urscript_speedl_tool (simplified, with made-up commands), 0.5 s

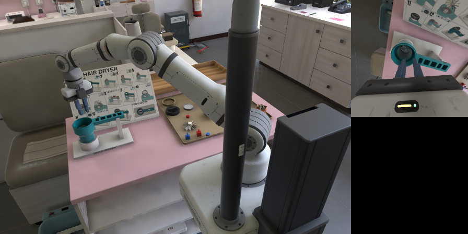R -431 578 942, 1 100 -1, 72 0 69, 19. Base. Camera 771, -4 56 83, 100 6 0

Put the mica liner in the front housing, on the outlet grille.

speedl(in_tool([-0.023, 0.235, 0.009, 0.01, 0.00, 0.00]), a=5)
rq_move(224)
set_base([0.000, 0.000, 0.000])
